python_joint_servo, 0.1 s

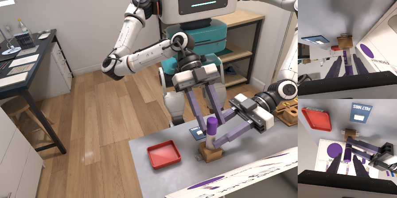R joints 48 34 -52 115 27 -83 49, 577 -125 144, 69 12 -71, -17 99 0, 47. L joints 85 11 -130 64 -133 -31 -135, 576 -122 83, 21 -92 -33, 98 22 0, 47. Torso joints 319. Base. Camera 947 -297 540, -81 1 -59, 12 98 -14
right.servo_j([0.834, 0.587, -0.912, 1.999, 0.463, -1.450, 0.852])
right.gripper.move(0.047)
left.servo_j([1.477, 0.188, -2.269, 1.118, -2.322, -0.538, -2.364])
left.gripper.move(0.047)
torso.move(0.319)
base.move(0.000, 0.000, 0.000)

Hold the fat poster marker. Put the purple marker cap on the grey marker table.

right.servo_j([0.830, 0.586, -0.914, 1.986, 0.457, -1.435, 0.848])
left.servo_j([1.472, 0.176, -2.266, 1.105, -2.320, -0.533, -2.361])
